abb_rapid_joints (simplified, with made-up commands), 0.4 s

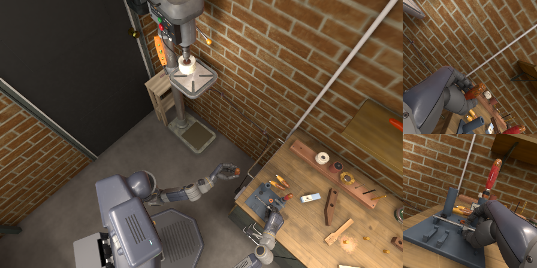R joints 32 37 -44 80 72 -41 -25, 632 -62 30, 32 60 -73, 74 32 59, 2, tips 17 34 124, 21 59 126, 6 44 71, -10 40 62, -21 39 56. L joints 15 4 -37 127 -44 -51 124, 519 146 180, 90 -44 -1, -44 -90 0, 17, tips 14 -30 124, 20 -61 126, 3 -61 126, -14 -60 121, -28 -56 109. Torso joints 519. Base. Camera 252 -101 1295, 14 41 -90, 93 -36 -1
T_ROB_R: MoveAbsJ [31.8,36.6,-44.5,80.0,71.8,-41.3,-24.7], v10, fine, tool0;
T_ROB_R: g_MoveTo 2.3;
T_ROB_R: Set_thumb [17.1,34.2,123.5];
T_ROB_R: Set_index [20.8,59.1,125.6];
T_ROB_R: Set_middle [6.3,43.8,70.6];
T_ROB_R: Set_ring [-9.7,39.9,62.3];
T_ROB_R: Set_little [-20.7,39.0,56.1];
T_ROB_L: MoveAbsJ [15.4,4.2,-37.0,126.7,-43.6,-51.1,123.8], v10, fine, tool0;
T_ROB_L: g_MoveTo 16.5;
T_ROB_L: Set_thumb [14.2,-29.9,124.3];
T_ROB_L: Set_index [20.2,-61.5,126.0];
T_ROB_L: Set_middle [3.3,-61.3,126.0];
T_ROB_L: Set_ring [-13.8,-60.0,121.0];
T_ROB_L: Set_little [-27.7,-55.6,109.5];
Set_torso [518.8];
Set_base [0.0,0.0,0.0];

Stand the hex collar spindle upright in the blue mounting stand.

T_ROB_R: MoveAbsJ [31.6,36.6,-44.5,79.9,71.9,-41.3,-24.9], v10, fine, tool0;
T_ROB_R: g_MoveTo 0.0;
T_ROB_R: Set_thumb [17.7,56.3,115.1];
T_ROB_R: Set_index [19.6,35.9,115.3];
T_ROB_R: Set_middle [6.3,43.9,66.5];
T_ROB_R: Set_ring [-9.6,40.4,58.2];
T_ROB_R: Set_little [-20.6,39.7,52.7];
T_ROB_L: MoveAbsJ [15.4,4.3,-37.0,126.7,-43.6,-51.1,123.8], v10, fine, tool0;
T_ROB_L: g_MoveTo 2.0;
T_ROB_L: Set_thumb [15.7,-62.9,110.3];
T_ROB_L: Set_index [20.0,-42.8,119.1];
T_ROB_L: Set_middle [4.6,-51.2,121.8];
T_ROB_L: Set_ring [-13.3,-55.7,119.4];
Set_base [0.0,-0.1,0.0];
